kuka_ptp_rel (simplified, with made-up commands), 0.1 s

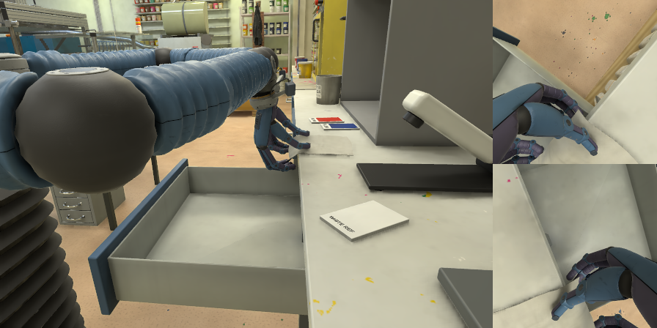R joints 98 -1 -87 81 -103 86 57, 776 292 855, 70 31 -64, -59 -26 -77, 48, tips 15 10 144, 23 72 142, 6 72 142, -10 72 137. L joints 104 65 -94 107 85 -80 -146, 780 421 856, 76 -11 -65, 64 -9 76, 46, tips 15 -11 144, 23 -72 142, 6 -72 142, -10 -72 137. Torso joints 223. Camera 748 -465 1111, -12 93 -35, 99 12 -3

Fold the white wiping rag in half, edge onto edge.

R: PTP_REL {A1 0.01, A2 0.00, A3 0.01, A4 0.19, A5 0.00, A6 0.05, A7 0.19}
R: GRIP(40.4)
R: SET_thumb({thumb_x 0.1, thumb_y 1.7, thumb_z 0.0})
R: SET_index({index_x 0.0, index_y -2.6, index_z 0.0})
R: SET_middle({middle_x 0.0, middle_y -2.6, middle_z 0.0})
R: SET_ring({ring_x 0.0, ring_y -3.2, ring_z 0.0})
L: PTP_REL {A1 0.02, A2 0.25, A3 0.06, A4 0.24, A5 0.02, A6 -0.08, A7 -0.02}
L: GRIP(38.1)
L: SET_thumb({thumb_x 0.1, thumb_y -3.0, thumb_z 0.2})
L: SET_index({index_x 0.0, index_y 1.5, index_z 0.2})
L: SET_middle({middle_x 0.0, middle_y 1.6, middle_z 0.0})
L: SET_ring({ring_x 0.0, ring_y 3.2, ring_z 0.0})
